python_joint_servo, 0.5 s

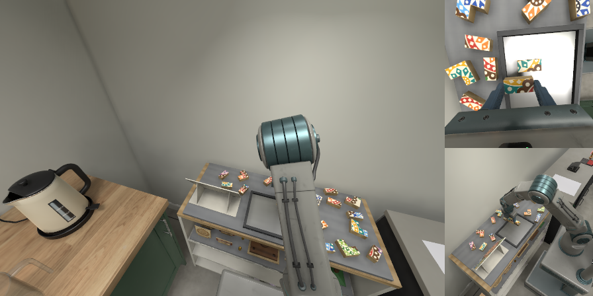R joints -34 37 -33 113 19 38 82, 522 35 895, 0 -14 -99, -100 2 0, 58. Torso joints 532. Base. Camera 7 174 1555, 75 22 -62, 28 -96 0
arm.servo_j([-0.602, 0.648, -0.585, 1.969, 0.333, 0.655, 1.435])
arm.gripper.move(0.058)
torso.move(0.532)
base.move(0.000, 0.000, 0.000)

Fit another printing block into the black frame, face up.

arm.servo_j([-0.592, 0.674, -0.572, 1.973, 0.346, 0.626, 1.434])
arm.gripper.move(0.048)
